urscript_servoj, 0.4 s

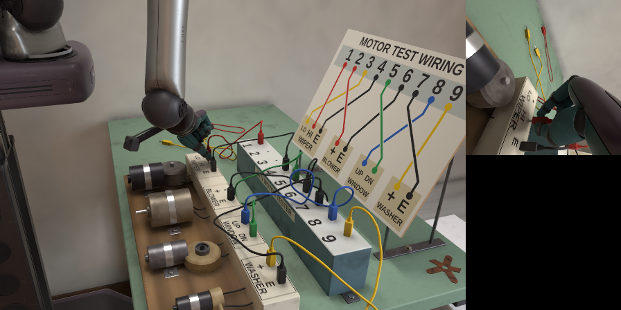R joints 34 60 -13 121 -94 -65 -42, 375 -92 82, 55 7 -83, 7 99 13, 0, tips 12 36 124, 16 58 126, 7 45 63, -10 43 56, -22 41 51. Torso joints 800. Base. Camera 148 -930 489, 30 85 -43, 94 -33 0
servoj([0.5971, 1.0440, -0.2263, 2.1090, -1.6420, -1.1407, -0.7393])
rq_move(254)
set_thumb([0.012, 0.036, 0.124])
set_index([0.016, 0.058, 0.126])
set_middle([0.007, 0.045, 0.063])
set_ring([-0.010, 0.043, 0.056])
set_little([-0.022, 0.041, 0.051])
set_torso([0.800])
set_base([0.000, 0.000, 0.0000])

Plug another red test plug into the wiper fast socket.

servoj([0.5989, 1.0612, -0.2223, 2.0988, -1.6351, -1.1380, -0.7463])
set_thumb([0.014, 0.056, 0.117])
set_index([0.020, 0.038, 0.118])
set_base([0.000, 0.000, -0.0005])
